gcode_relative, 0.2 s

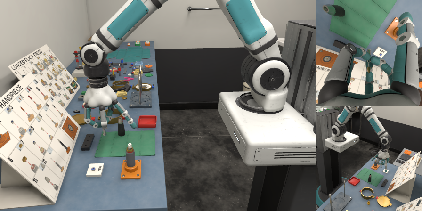R 573 -15 126, -1 0 -100, 38 93 0, 3, tips 0 -8 132, 96 -31 142, 6 7 133, -7 8 133, -91 -30 145. Base. Camera 392 720 558, -1 -90 -44, -100 1 -1

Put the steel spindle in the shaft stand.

G91 G1 X32.5 Y-28.9 Z-17.3 A0.0 B0.0 C-7.9 S0.0
